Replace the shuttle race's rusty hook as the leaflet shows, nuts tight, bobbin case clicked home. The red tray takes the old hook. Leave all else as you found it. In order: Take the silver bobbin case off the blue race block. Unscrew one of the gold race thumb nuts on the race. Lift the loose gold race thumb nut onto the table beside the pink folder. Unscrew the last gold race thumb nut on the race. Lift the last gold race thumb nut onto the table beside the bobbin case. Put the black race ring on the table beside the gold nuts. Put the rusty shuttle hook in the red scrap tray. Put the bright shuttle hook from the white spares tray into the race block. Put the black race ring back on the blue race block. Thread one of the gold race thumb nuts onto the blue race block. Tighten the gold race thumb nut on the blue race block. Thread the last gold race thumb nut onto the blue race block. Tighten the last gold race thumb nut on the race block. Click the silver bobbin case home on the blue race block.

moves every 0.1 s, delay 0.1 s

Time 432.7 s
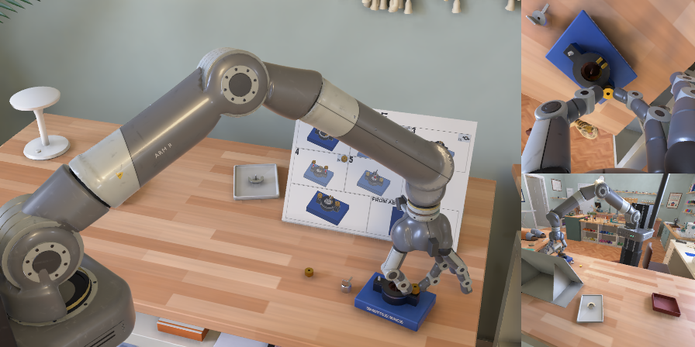C532 R570731508501600500595499530013t500481675i530598675m500517677r470595676e496614486

R503502501499449501500
R503502501500449501500
R503502501500449501500
R502502501500449500500
R503502501500449500500
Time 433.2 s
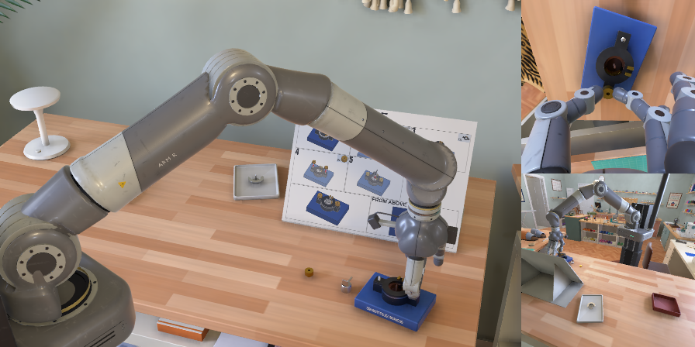C532 R570731508500600500527500596013t500481675i530598675m500517677r470595676e499613477

R503502501499449501500
R503502501499449501500
R503502501500449500500
R503502501500449500500
R503501501500449500500t500510496m500484493
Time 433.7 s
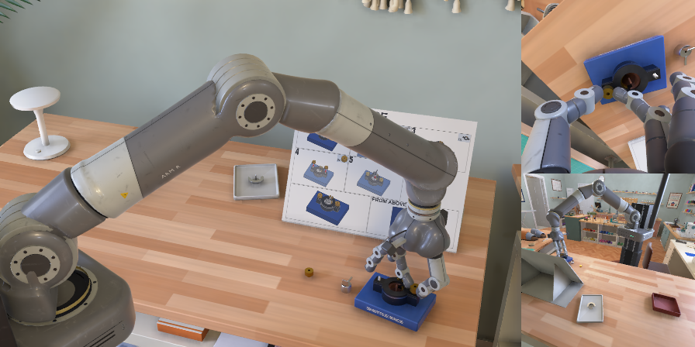C532 R570731508500600500434500575013t500481675i530598675m500517677r470595676e502613468

R503500501500449501500t500504499m500493498
R503498501499450501500t500499500m500501500
R503498501500467500500t500498500m500502500
R503499501500488500500t500497500m500503500
hold
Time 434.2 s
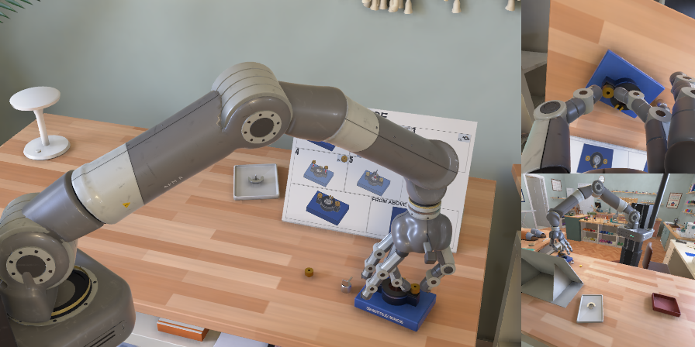C532 R570730508500600500400500506017t500478675i530598675m500519678r470595676e504614461

Rm500502500
R504502502500502500500i500513492m500503500r500514493
R503502501500518500500t500498500i500519488r500517491
R503502501500539500500i500519487r500517490
R503502501500549500500i500512491m500501500r500516489
